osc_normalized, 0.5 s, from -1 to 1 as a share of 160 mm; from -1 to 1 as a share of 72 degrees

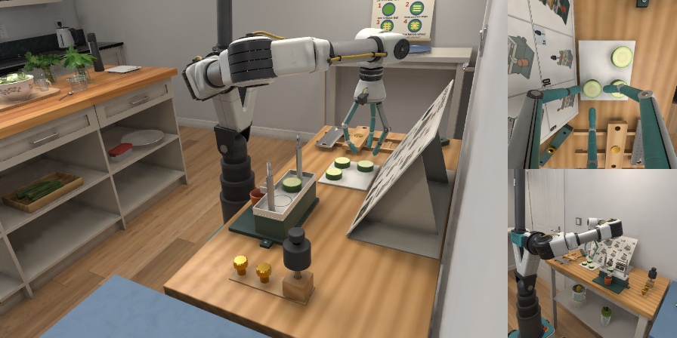R 539 -107 76, 0 0 -100, -87 49 0, 50, tips 0 -32 199, 27 15 199, -27 16 199. Base. Camera 786 -1133 539, -47 76 -44, 87 49 -8

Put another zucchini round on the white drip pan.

[0.000, -0.003, -0.014, 0.001, -0.002, -0.005, 0.43, 0.000, 0.000, 0.000, 0.000, 0.000, 0.000, 0.000, 0.000, 0.000, 0.000, 0.000, 0.000]
